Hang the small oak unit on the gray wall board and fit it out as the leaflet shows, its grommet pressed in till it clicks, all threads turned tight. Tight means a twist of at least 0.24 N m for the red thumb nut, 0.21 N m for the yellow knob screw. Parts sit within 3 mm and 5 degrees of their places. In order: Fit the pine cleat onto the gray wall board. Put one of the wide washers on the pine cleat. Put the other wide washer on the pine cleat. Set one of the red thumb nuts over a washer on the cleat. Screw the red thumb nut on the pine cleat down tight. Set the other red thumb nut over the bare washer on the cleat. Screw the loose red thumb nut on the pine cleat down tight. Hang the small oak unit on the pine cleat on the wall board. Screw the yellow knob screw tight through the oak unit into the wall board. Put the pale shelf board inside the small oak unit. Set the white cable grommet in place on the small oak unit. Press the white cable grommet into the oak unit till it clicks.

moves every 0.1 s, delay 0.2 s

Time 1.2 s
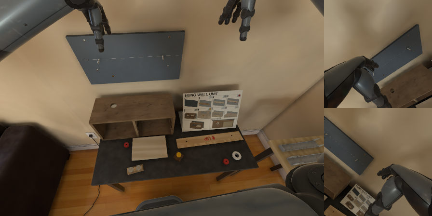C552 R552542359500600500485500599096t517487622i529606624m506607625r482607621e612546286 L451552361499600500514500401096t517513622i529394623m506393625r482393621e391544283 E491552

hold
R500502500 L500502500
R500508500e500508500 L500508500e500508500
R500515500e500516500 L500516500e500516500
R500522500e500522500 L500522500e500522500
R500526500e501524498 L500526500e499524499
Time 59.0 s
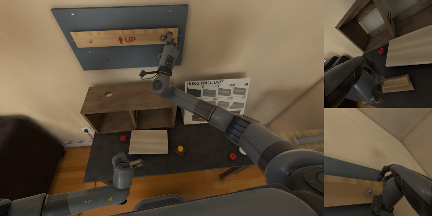C552 R502574403490499600550414504025t518517608i527575609m506544574r487540567e564597301 L448686303499600502560502420013t517475608i526435610m506456568r487459561e390601244 E491552

L490453526515509512500e490485510
L488454530517510514500e491484511
L488455532518511515500e492483511
L488455532519511515500e491482510
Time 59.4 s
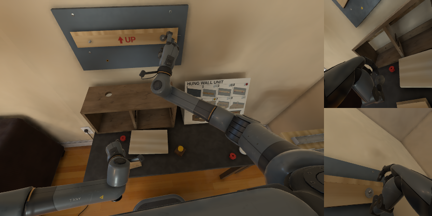C552 R502573403490499600550414504025t518517608i527575609m506544574r487540567e564597301 L444664314484596523547528416013t517475608i526435610m506456568r487459561e385593248 E491552

L487455530518511515500e490480509
L486455531518511514500e490478508
L487456531517510513500e490477506
L486455530517510513500e490475505
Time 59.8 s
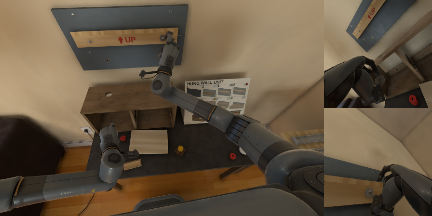C552 R502573403490499600550414504025t518517608i527575609m506544574r487540567e564597301 L438644328471581551523558422013t517475608i526435610m506456568r487459561e381584252 E491552

L486455530517511513500e490473504
L486456530517511513500e491473503
L486456530516510512500
L486455530515510512500
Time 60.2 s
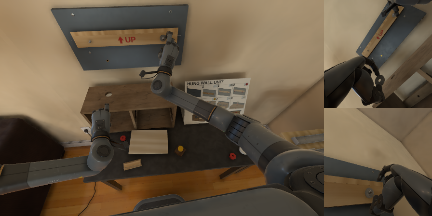C552 R502573403490499600550414504025t518517608i527575609m506544574r487540567e564597301 L432623343467558574498578438013t517475608i526434610m506456568r487459561e377573254 E491552

L485455530515511511500
L485455530515511511500
L485455530515510511500e497475504
L485454531515510510500
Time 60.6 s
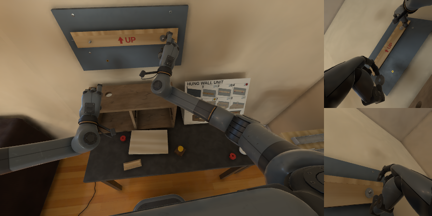C552 R502574403490499600550414504025t518517608i527575609m506544574r487540567e564597301 L425603357472534590475588459013t517475608i526434610m506456568r487459561e374563254 E491552

L486455531514511510500
L486456531513510510500
L487461532511509509500
L489468535509507507500
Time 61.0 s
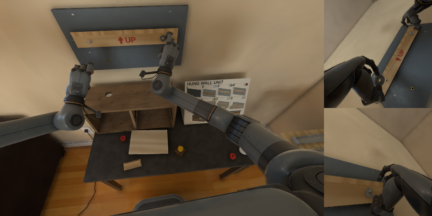C552 R502574403490499600550414504025t518517608i527575609m506544574r487540567e564597301 L419582371483509598457589484013t517475608i526434610m506456568r487459561e374554257 E491552

L493479539505504504500
L497489538e513502527
L499496523500500500500
L500498507
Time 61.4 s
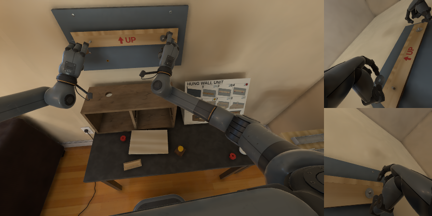C552 R502574403490499600550414504025t518517608i527575609m506544574r487540567e565597301 L416572387490500599450586495013t517475608i526434610m506456568r487459561e379553266 E491552

L500500499
hold
hold
hold
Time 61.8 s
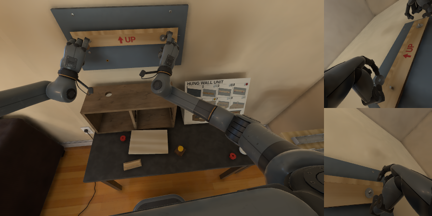C552 R502573404490499600550414504025t518517608i527575609m506544574r487540567e565597301 L416572389490500599450586495013t517475608i526434610m506456568r487459561e379553268 E491552

hold
hold
hold
L499502509500501500500
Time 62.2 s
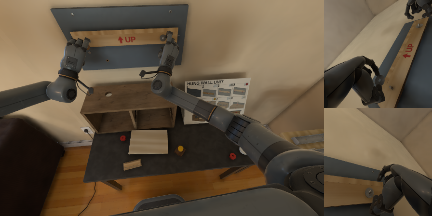C552 R502573403490499600550414504025t518517608i527575609m506544574r487540567e564597301 L416572389490500599450586495013t517475608i526434610m506456568r487459561e379553267 E491552

L498504519
L498505523500501500500
L498505521
L499502516i499506497
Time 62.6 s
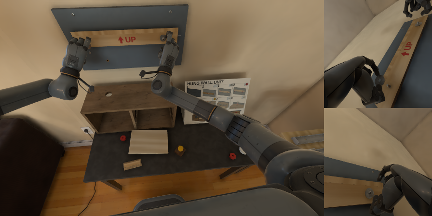C552 R502573403490499600550414504025t518517608i527575609m506544574r487540567e565597301 L416573396491500600450587496013t517475608i526434610m506456568r487459561e383556272 E491552

L499500511499500500500
L499500506
hold
hold
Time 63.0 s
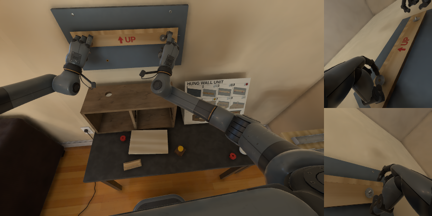C552 R502573403490499600550414504025t518517608i527575609m506544574r487540567e564597301 L415574402492501600450586495013t517475608i526434610m506456568r487459561e386557277 E491552

hold
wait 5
L500500501
L499500503
L499500505
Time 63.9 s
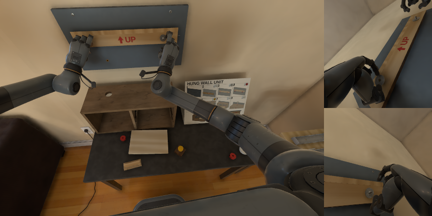C552 R502573403490499600550414504025t518517608i527575609m506544574r487540567e564597301 L415574402491501600450586495013t517475608i526434610m506456568r487459561e386557277 E491552

L500500505
L500500505
L500500506
L500500506
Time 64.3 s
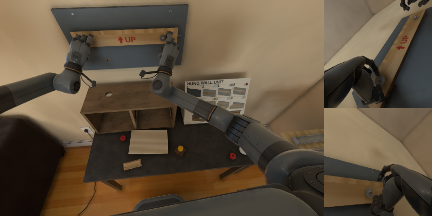C552 R502573403490499600550414504025t518517608i527575609m506544574r487540567e564597301 L415574404491501600450586495013t517475608i526434610m506456568r487459561e387557278 E491552

L499500505
L500500504
hold
hold
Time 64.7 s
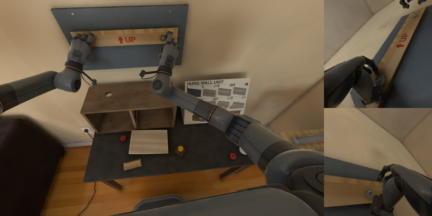C552 R502573403490499600550414504025t518517608i527575609m506544574r487540567e564597301 L415574406492501600450586495013t517475608i526434610m506456568r487459561e389558280 E491552

L500500500
hold
Lt500499500i500503499
Lt500499500i500501500
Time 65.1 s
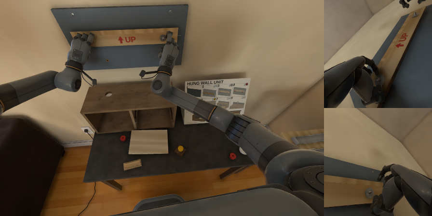C552 R502573403490499600550414504025t518517608i527575609m506544574r487540567e564597301 L415574406492501600450586495013t517475608i526434610m506456568r487459561e389558280 E491552

Lt500501500i500499500
Lt500502500i500498500
Lt500503501i500497500
Lt500506500i501493499m500500502r500500502
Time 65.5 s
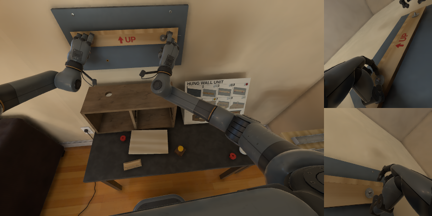C552 R502573403490499600550414504025t518517608i527575609m506544574r487540567e564597301 L415574406491501600450586495014t517475608i526434610m506456568r487459561e389558280 E491552

Lt500507501i501492500m500500504r500501504
Lt500505500i501493500m500500505r500501505
Lt500502499i500497500m500500505
Lr500500502
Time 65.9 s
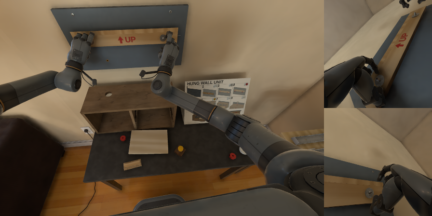C552 R502573403490499600550414504025t518517608i527575609m506544574r487540567e564597301 L415574406491501600450586495025t517482609i526426610m506456571r487460564e389558280 E491552

L500500495r500500501
L502499485r500500501
L502499476
L502498473
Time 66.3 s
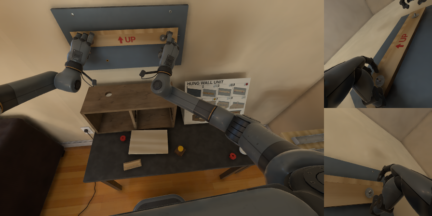C552 R502573403490499600550414504025t518517608i527575609m506544574r487540567e564597301 L415574403491501600450586495025t517482607i527425609m506456574r487460566e387557278 E491552

L502499479
L501500491
L501501499
hold
